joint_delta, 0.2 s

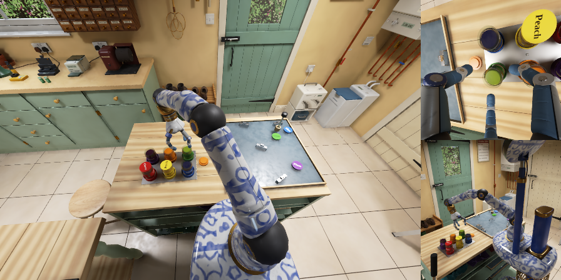R joints -26 50 10 63 -10 89 -17, 500 250 147, -27 -23 -94, 55 76 -34, 74, tips 0 -45 146, 39 23 147, -39 23 146. Torso joints 582. Base. Head -4 50. Camera 17 145 742, 64 -5 -77, -8 -100 0

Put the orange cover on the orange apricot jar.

R498529482455521556567501i500500500m500500500 B500500500
